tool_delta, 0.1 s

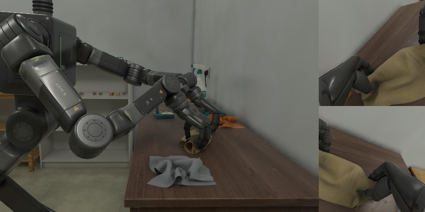R 138 283 840, 6 99 15, 95 0 -33, 28, tips 20 12 125, 23 56 127, 2 55 129, -12 54 121, -27 48 109. L 204 289 1015, -2 100 -8, -95 1 32, 18, tips 15 -21 125, 21 -54 126, 3 -54 126, -13 -51 123, -27 -49 109. Base. Camera 1108, 0 18 98, 100 -1 0

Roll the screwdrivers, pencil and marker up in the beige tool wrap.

R499500502500500500485t499541490i496477491m503484492r500497499l500500500 L500500500500500500485t501481496i499506498m501506497r501505498l500500500 B500500500
